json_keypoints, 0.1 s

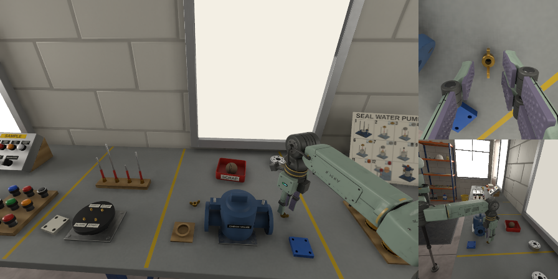R 732 -228 850, 0 1 -100, 63 -77 0, 33. Base. Camera 247 6 1369, 88 6 -48, 6 -100 0
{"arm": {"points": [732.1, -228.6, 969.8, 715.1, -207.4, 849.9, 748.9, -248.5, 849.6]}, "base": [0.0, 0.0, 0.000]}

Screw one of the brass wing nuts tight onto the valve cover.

{"arm": {"points": [732.0, -228.7, 944.8, 716.8, -209.4, 824.9, 747.2, -246.5, 824.7]}}
